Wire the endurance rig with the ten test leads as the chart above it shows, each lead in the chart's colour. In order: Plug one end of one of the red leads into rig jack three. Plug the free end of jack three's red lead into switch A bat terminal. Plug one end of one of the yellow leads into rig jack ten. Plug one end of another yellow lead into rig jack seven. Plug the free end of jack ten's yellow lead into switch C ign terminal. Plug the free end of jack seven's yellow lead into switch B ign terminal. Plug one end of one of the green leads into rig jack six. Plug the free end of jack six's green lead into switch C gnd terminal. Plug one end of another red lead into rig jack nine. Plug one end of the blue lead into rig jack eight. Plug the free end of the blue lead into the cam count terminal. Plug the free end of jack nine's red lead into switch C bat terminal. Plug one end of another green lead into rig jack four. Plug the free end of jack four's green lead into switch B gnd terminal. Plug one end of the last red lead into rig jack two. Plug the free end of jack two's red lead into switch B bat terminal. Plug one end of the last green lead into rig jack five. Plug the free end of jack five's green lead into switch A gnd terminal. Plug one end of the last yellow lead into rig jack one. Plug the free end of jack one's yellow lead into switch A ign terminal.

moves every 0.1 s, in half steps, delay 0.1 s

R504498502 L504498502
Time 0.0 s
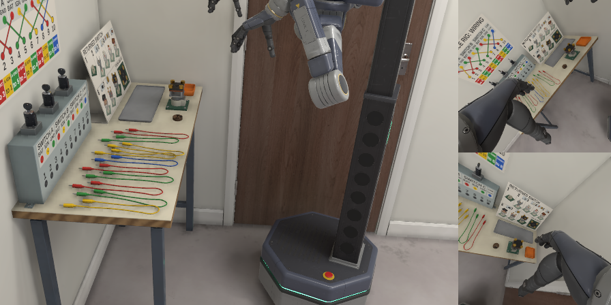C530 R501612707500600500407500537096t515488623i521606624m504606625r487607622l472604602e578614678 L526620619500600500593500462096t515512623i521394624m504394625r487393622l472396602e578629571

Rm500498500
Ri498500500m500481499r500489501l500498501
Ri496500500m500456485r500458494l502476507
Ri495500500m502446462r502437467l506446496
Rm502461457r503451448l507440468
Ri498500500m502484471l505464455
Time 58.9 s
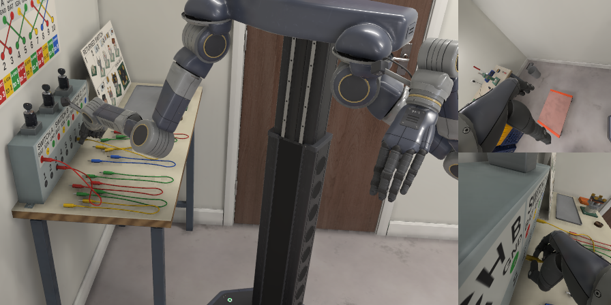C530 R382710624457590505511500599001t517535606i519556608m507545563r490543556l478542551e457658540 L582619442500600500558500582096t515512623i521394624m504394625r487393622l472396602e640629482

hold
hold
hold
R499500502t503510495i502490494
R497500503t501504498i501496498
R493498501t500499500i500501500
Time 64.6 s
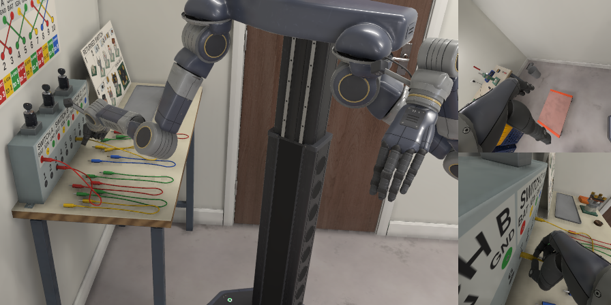C530 R384711624456590504510500599000t516538606i519553608m507545563r490543556l478542551e459660539 L581619443500600500558500582096t515512623i521394624m504394625r487393622l472396602e640629482

R504498500
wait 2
R502498501t502507496i502493495m500500502r500499502l501499501
Rt501501499i500501498m500499507r500496504l501498504
Rt501496501i499508500r500498508l500499505
Rt501494501i498508500m499499508r500499505l500499504
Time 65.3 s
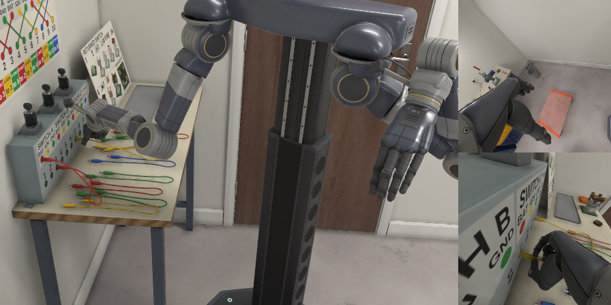C530 R384711624457590504510500599000t517537606i520555607m507544567r490540559l479540554e459660539 L581619442500600500558500582096t515512623i521394624m504394625r487393622l472396602e640629482

Rt500494501i498507500r500500503
Rt500498500i499502500m500500504r500500502l500500502
Rr500500502l500500502
Rm500500501r500500502
hold
R502500501r500500501l501499501
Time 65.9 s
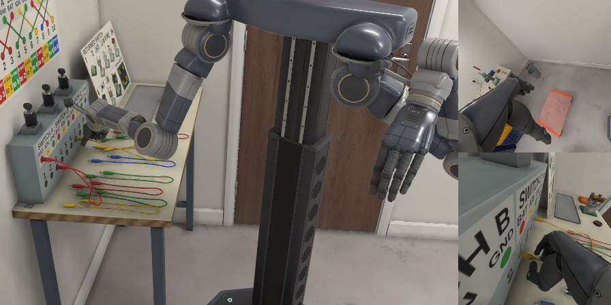C530 R384711624457590504510500599006t518532606i518562608m506543574r490540565l478540559e459660539 L581619442500600500558500582096t515512623i521394624m504394625r487393622l472396602e640629482

R508498502
R515494500
R522482501
R524474500
R517480501
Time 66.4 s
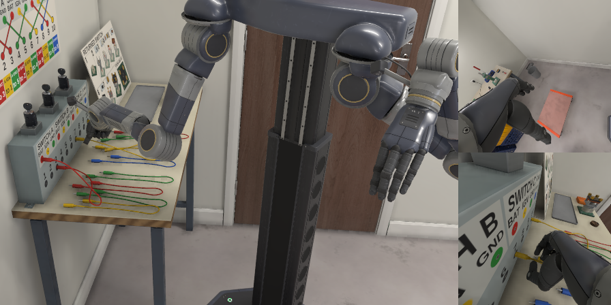C530 R388708623457590505510500599005t518532606i518562608m506543574r490540566l479539559e463661538 L581619442500600500558500582096t515512623i521394624m504394625r487393622l472396602e640629482

hold
hold
hold
hold
R515492505498504499500t500503500i500497500
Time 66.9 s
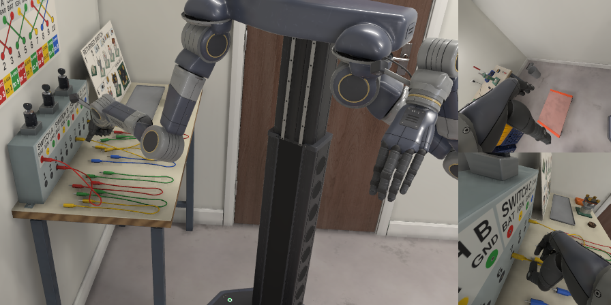C530 R389707624457590504510500599005t518532606i518562608m506543574r490540566l479539559e464661538 L581619442500600500558500582096t515512623i521394624m504394625r487393622l472396602e640629482

R528490511495508498500t500504500i501495500
R531506528493512497500t500504500
R526526538491514496500i501495500
R514540528491514496500i500495500e466488513
R503542512491514496500t500501500i500495500
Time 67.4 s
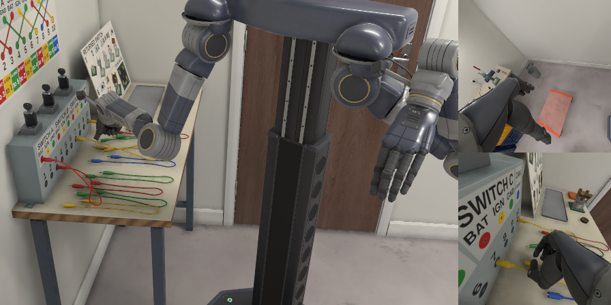C530 R396711630460592503521506598000t518537606i519555608m506543574r490540566l479539559e459660540 L582619442500600500558500582096t515512623i521394624m504394625r487393622l472396602e640629482

R500532504491514496500t500502500i500496500
R501518503494514495500t500503500i501495499
R502508501t500504500i501495499
R502502501498502499500t500504500
Rt500505500
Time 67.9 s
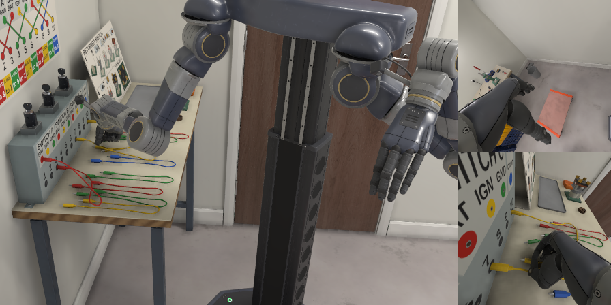C530 R396716630463593502530510595000t518539607i520550608m506543574r490540566l479539559e454657541 L581619442500600500558500582096t515512623i521394624m504394625r487393622l472396602e640629482

Rt500506499i500497498
Rt500506499
Rt500507499
Rt501503498i501497498
Rt501507495i501493495m500500498r500500498l500500499
Rt502511492i502489492m500500497r500500497l500500497
Rt502513491i503487491m500500497r500500497l501500497
Rm500500497r500500497l501501497
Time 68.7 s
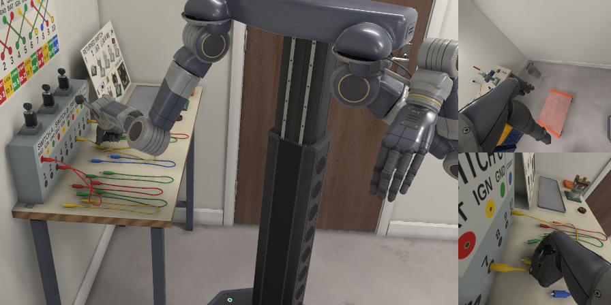C530 R396716630463593501530511595000t517542607i519551608m506544572r490540564l479539557e454657541 L581619442500600500558500582096t515512623i521394624m504394625r487393622l472396602e640629482

Rt502512492m500500497r500500497l501501497
Rm500500497r500500497
Rm500500497r500500497l500500498
Rm500500497r500501497l500500498
Rm500500497
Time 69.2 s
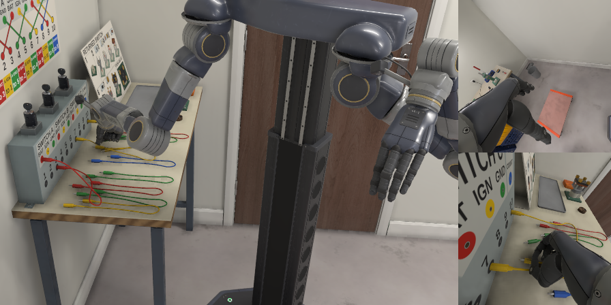C530 R396716630463593501530511595000t517542607i519551608m506544567r490540559l479540553e454657541 L581619442500600500558500582096t515512623i521394624m504394625r487393622l472396602e640629482

Rm500500497r500501498l500501498
Rm500500497
Rm500501498r499501499
Rl500501499
Rr499501499
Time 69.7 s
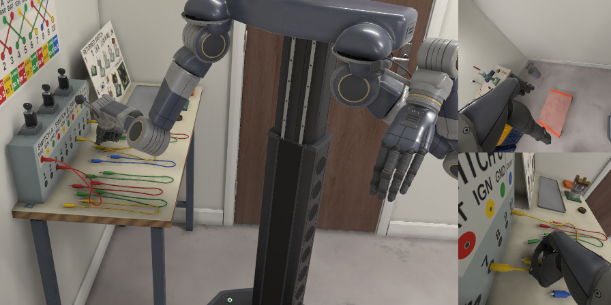C530 R396716630463593501530511595000t517542607i519551608m507545563r490543556l478542551e454657541 L581619442500600500558500582096t515512623i521394624m504394625r487393622l472396602e640629482

Rr500502499
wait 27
R504510502500506500500i502489492l500500501
R504520500500512500500t501505496i501496496m500500502r500498502l501499503
R502526501500514500500t501494499i499507499m500499506r500499503l501498507
R502526501500512500500t500488500i498513500m500498509r500499506l501498507
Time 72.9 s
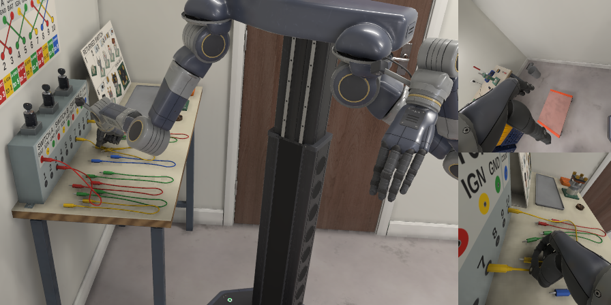C530 R396719630463593504537510592000t518541606i519553607m507544565r490542558l479540554e453657542 L581619442500600500558500582096t515512623i521394624m504394625r487393622l472396602e640629482

R502522501500508500500t500486502m500500504r500499505
R500522500t499486504i499508501m500500502l500499502
Rt499490503i500502500m500500504r500500502l500500502
Rr500500502l500500501
Rt499498500i499503502m500500502r500500502
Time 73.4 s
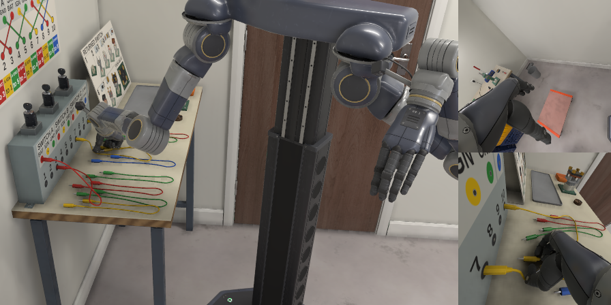C530 R396722630463593506540510591013t518525607i518563606m507543574r490541564l479539560e453657543 L582620442500600500558500582096t515512623i521394624m504394625r487393622l472396602e640629482

Rt499500499m500501501r500500502
R500508500t499501499r500500502
Rt499502500i499504503r500499503
Rt500503500i500498502r500499502
Rt500505500i500497502
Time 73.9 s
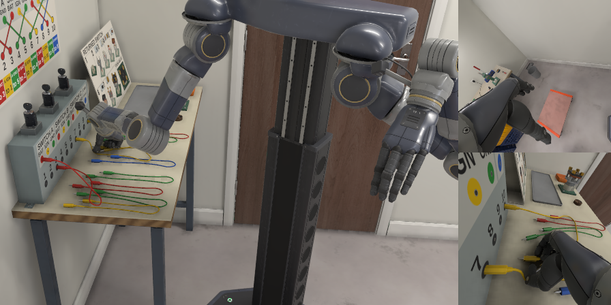C530 R396722630463593506540510591012t517527607i518563607m507544575r490540566l479539560e453657542 L582620442500600500558500582096t515512623i521394624m504394625r487393622l472396602e640629482

Rt500505500i500496501
Rt500505500i500496501
Ri500496501
Rt500503500i501496501
Rt500499499i500500501
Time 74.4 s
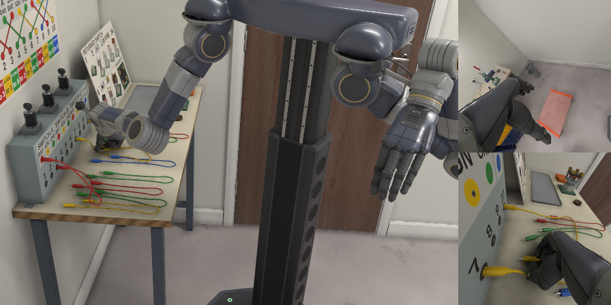C530 R396722630463593506540510591003t518532607i519557607m507544575r490540566l479539560e453657543 L582620442500600500558500582096t515512623i521394624m504394625r487393622l472396602e640629482

Rt500502498i500498499m500500499r500500499
Rt500505497i500496498m500500497r500500497l500500498
Rt501507497i501494498l501500497
Rm500500497r500500497
Rm500500497r500500497l501501497
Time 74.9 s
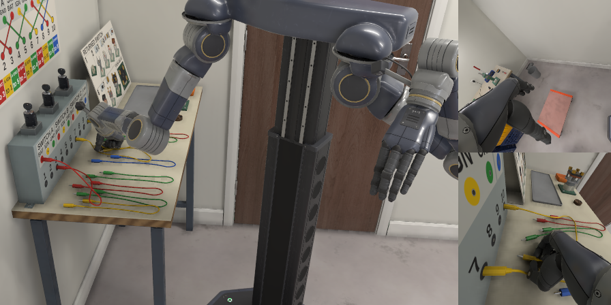C530 R396722630463593506540510591001t518534606i519556607m507544571r490540563l479539557e453657543 L582619442500600500558500582096t515512623i521394624m504394625r487393622l472396602e640629482

Rt500506497m500500497r500500497
Ri501494498m500500497r500500497l500500498
Rm500500497r500500497l500500498
R496504498t500507496i501493497m500500497l500500498
R496492498t500510495i501490496m500500497r500501498l500501498
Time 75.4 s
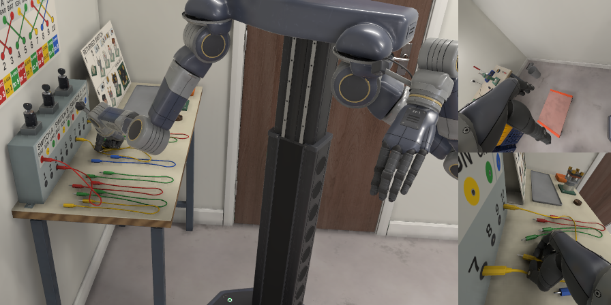C530 R396722630463593506540510591001t519534606i519556607m507544566r490540558l479540553e453657543 L582619442500600500558500582096t515512623i521394624m504394625r487393622l472396602e640629482

R498476499t500511495i501490495m500500497
R499460502502498501500t500510496i502491496l500501499
R500452504505498504500t500507497i501494497m500501498r499501499l500501499e499494484
R500450504505498504500t500505497
R499452506505498502500i501494497r500501499
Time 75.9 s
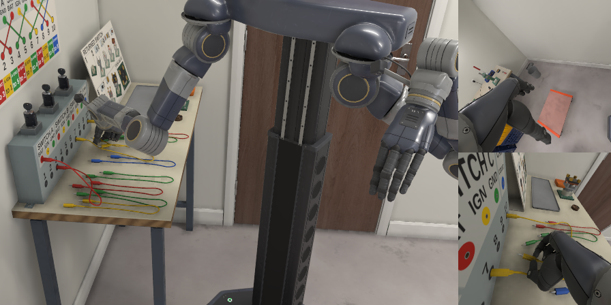C530 R396712630461592508539509592001t518534607i519556608m507545563r490541557l478541551e453656539 L581619442500600500558500582096t515512623i521394624m504394625r487393622l472396602e640629482

R497454507507496503500r500502499
R497454507506496505500
R498454508505498504500
R498454508505498502500
R496454509505498502500
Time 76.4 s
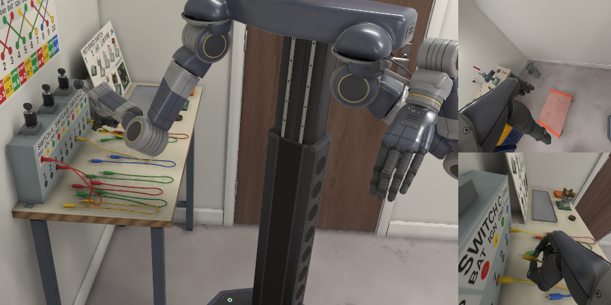C530 R395699632458590512536504593001t518534607i519555608m507545563r490543556l478542551e453655537 L581619442500600500558500582096t515512623i521394624m504394625r487393622l472396602e640629482

R491456509505498504500
R482464510506498505500
R473474507507496503500
R474486504505498502500
R484496501504498502500
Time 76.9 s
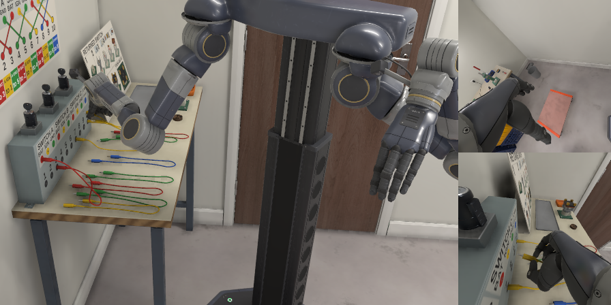C530 R389690634455588516534500594001t518534607i519555608m507545563r490543556l478542551e450654538 L581619442500600500558500582096t515512623i521394624m504394625r487393622l472396602e640629482

R492500503
hold
hold
hold
R502500501
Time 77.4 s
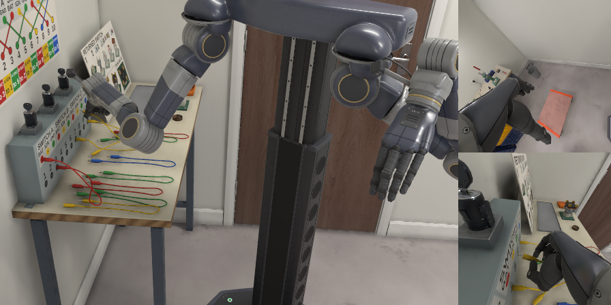C530 R388690634455588516533500594001t518534607i519555608m507545563r490543556l478542551e450654538 L581619442500600500558500582096t515512623i521394624m504394625r487393622l472396602e640629482

hold
hold
hold
hold
hold
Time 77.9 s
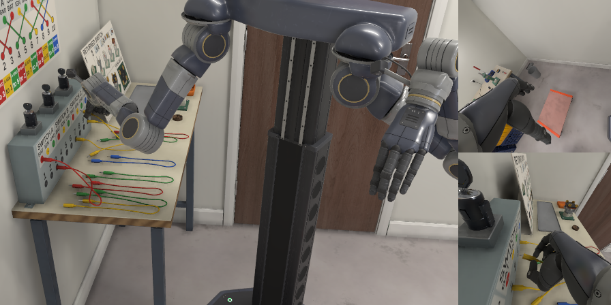C530 R388690634455588516533500594001t518534607i519555608m507545563r490543556l478542551e450654538 L581619442500600500558500582096t515512623i521394624m504394625r487393622l472396602e640629482

hold
hold
hold
hold
hold
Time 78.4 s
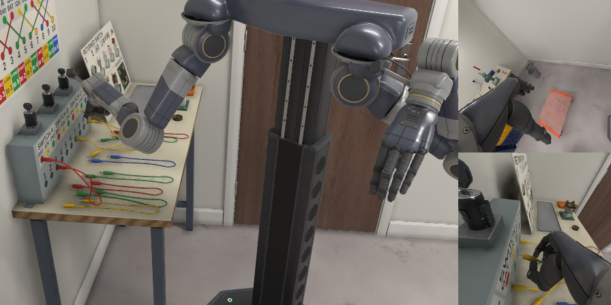C530 R388690634455588516533500594001t518534607i519555608m507545563r490543556l478542551e450654538 L581619442500600500558500582096t515512623i521394624m504394625r487393622l472396602e640629482

hold
hold
hold
hold
hold
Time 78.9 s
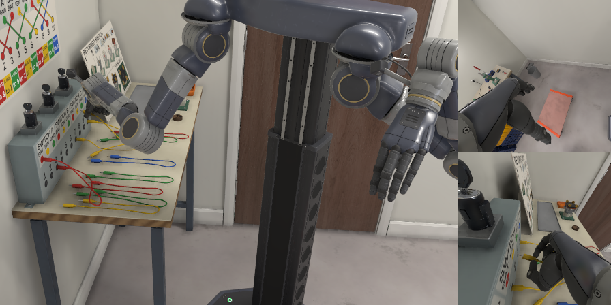C530 R388690634455588516533500594001t518534607i519555608m507545563r490543556l478542551e450654538 L581619442500600500558500582096t515512623i521394624m504394625r487393622l472396602e640629482

hold
hold
hold
hold
hold
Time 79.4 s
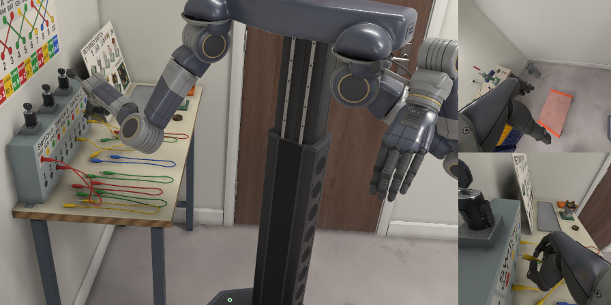C530 R388690634455588516533500594001t518534607i519555608m507545563r490543556l478542551e450654538 L581619442500600500558500582096t515512623i521394624m504394625r487393622l472396602e640629482

R501500507499492497500
R499500511497482492500
R499500511496478489500
R498500510496480489500
R495500506498488495500
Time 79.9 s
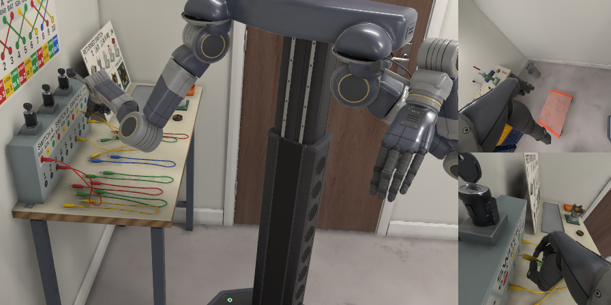C530 R388690636459591508519500598001t518534607i519555608m507545563r490543556l478542551e448654541 L581619442500600500558500582096t515512623i521394624m504394625r487393622l472396602e640629482

R490500502
R490500502
R490498502
R492496503
R495494502
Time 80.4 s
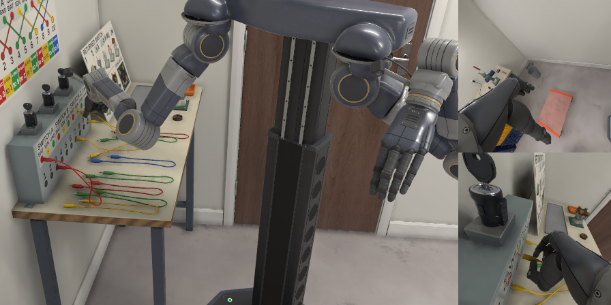C530 R385690636460591507518500598001t518534606i519556608m507545563r490543556l478542551e447653542 L581619442500600500558500582096t515512623i521394624m504394625r487393622l472396602e640629482

R495492502t501507497i501493497
R495492502t501508496i501492496
Rt502509496i502491495
R496498500t502510495i502490494
Rt502511494i502489493
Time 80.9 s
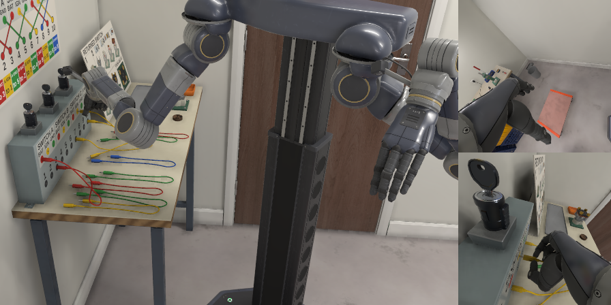C530 R385689636460591507518500598001t517534607i519555608m507545563r490543556l478542551e446652542 L582619442500600500558500582096t515512623i521394624m504394625r487393622l472396602e640629482

Rt502512494
Rt503512494
Ri497489493
hold
hold
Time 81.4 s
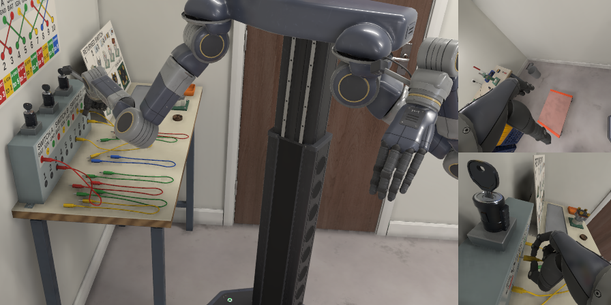C530 R385689636459591507518500598001t516535607i522555608m507545563r490543556l478542551e446652542 L581619443500600500558500582096t515512623i521394624m504394625r487393622l472396602e640629482

hold
hold
hold
Rt505513493i500488492
R498502499i500487492
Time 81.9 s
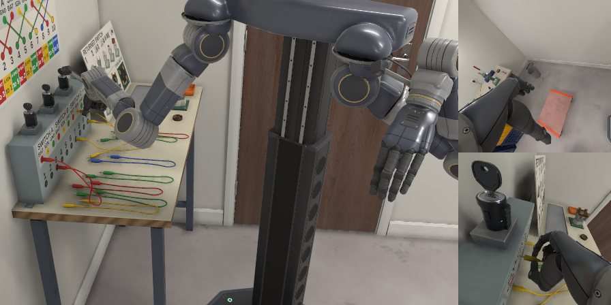C530 R385689636459591507518500598001t516535607i520555608m507545563r490543556l478542551e446652542 L581619442500600500558500582096t515512623i521394624m504394625r487393622l472396602e640629482

R494502499t506513493
R491500500i502488492
R488500503
R487500505e487490499
hold
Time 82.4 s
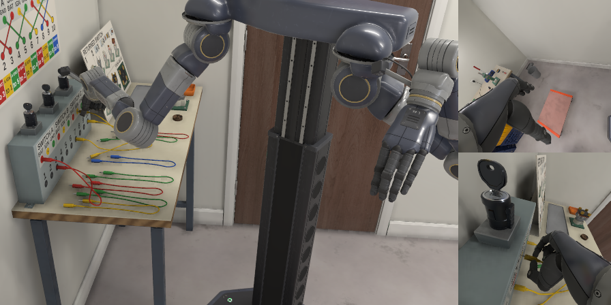C530 R383689636460591507518500598001t518534606i520555608m507545563r490543556l478542551e445651542 L582619442500600500558500582096t515512623i521394624m504394625r487393622l472396602e640629482

hold
hold
hold
hold
hold
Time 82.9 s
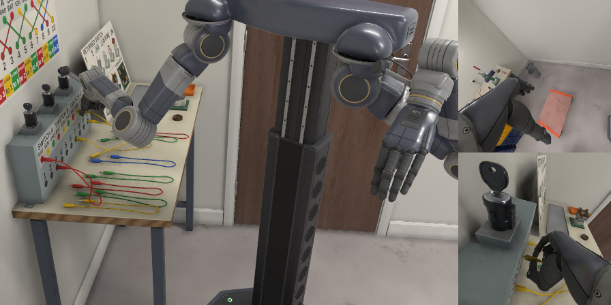C530 R383689636459591507518500598001t519534606i520555608m507545563r490543556l478542551e444651542 L582619442500600500558500582096t515512623i521394624m504394625r487393622l472396602e640629482

hold
R499502502
hold
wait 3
R501500503
hold
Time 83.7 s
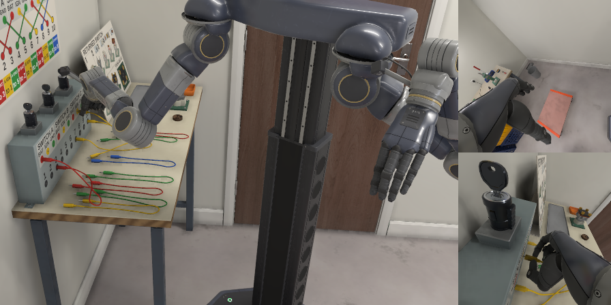C530 R383689636459591507517500598001t519534606i520555608m507545563r490543556l478542551e445651542 L582619442500600500558500582096t515512623i521394624m504394625r487393622l472396602e640629482

hold
R499500502
Rt502508496i501492495
R497500503t500501499i500498499
R495500502t500499500i500501500
Rt500497500i499503500
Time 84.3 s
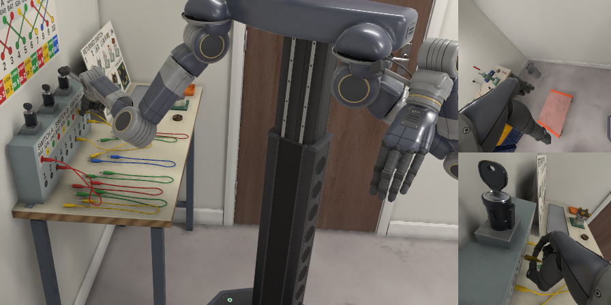C530 R383689636459591507518500598001t519534607i520556608m507545563r490543556l478542551e444651542 L582619442500600500558500582096t515512623i521394624m504394625r487393622l472396602e640629482

Rt501495501i500504500
Rt500495500i500504500
Rt500499500
Rt499502500i499503500m500499505r500499502l500499503
R504500502500498500500t499502500m500498507r500498506
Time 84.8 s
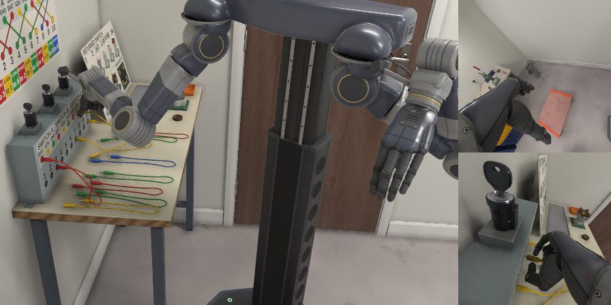C530 R382689635459591507517500598009t519529607i520561608m507545563r490543556l478542551e444651542 L581619442500600500558500582096t515512623i521394624m504394625r487393622l472396602e640629482

R506500501500494500500i499502499m500498508r500499504l501497504
R510500502500490500500m499500506l501499504
R514502502500488500500i499500500m499501504r500500502l501499504
R516502503500488500500
R514502502500488500500r500500502l500500502
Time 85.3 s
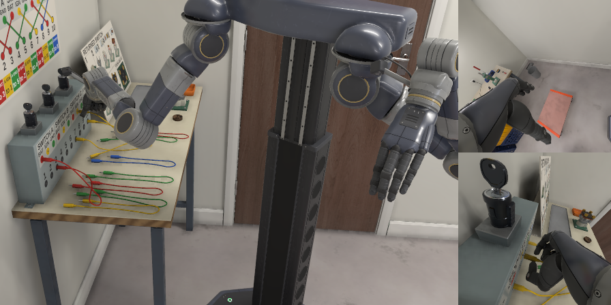C530 R385690635459591504510500600008t518531607i518563608m506544573r490541562l479539558e447654542 L581619442500600500558500582096t515512623i521394624m504394625r487393622l472396602e640629482

R508500502500490500500m500500501r500500502
R504500502500494500500r500500502l500500501
Rr500500502
hold
Rr500499501
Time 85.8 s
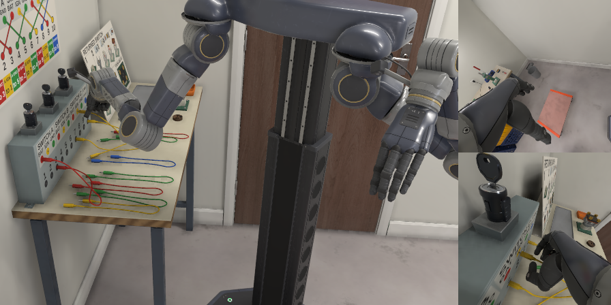C530 R386690636459591502504500600008t518531607i518563608m506543574r490541565l479539559e449655543 L581619442500600500558500582096t515512623i521394624m504394625r487393622l472396602e640629482

Rt500505500i501494500r500499501
hold
Rt499504500i500494500
Ri500494500
Rt500501500i501494500
Rt500502500i501495499
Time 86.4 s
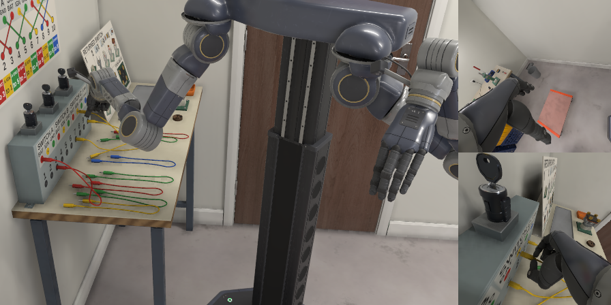C530 R386690636459591502504500600000t517536607i518555609m506544574r490540566l479539559e449655543 L581619442500600500558500582096t515512623i521394624m504394625r487393622l472396602e640629482

Rt501501498i501497497
Rt501505496i501493495m500500497r500500497l500501498
Rt501509494i502490493l501500497
Rt501510494m500500497r500500497l501501497
Rt501511494i502489493m500500497r500500497l501501498
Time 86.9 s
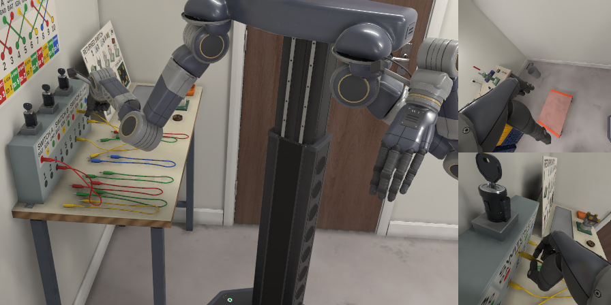C530 R386690636459591502504500600000t518535606i519554608m506544571r490540563l479539557e449655543 L581619442500600500558500582096t515512623i521394624m504394625r487393622l472396602e640629482

Rm500500497r500500497l500500498
Rm500500497r500500497l500500498
Rm500500497r500500497l500500498
hold
R498498499500506500500i501489493m500500497r500501498l500501498
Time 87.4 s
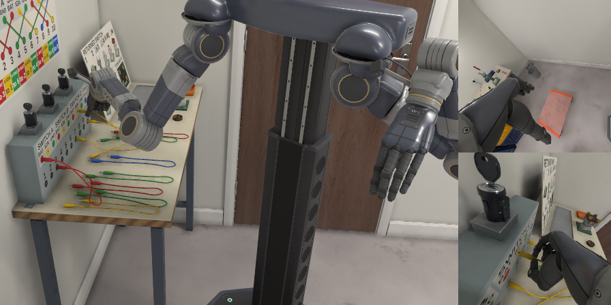C530 R386690636459591502504500600000t518537605i521553608m506544566r490540559l479540554e449655543 L581619443500600500558500582096t515512623i521394624m504394625r487393622l472396602e640629482

R494498499500520500500
R490498498499524502500
R484498497499514502500m500501498r499501499l500501499
R479500497
R477500498500500500500
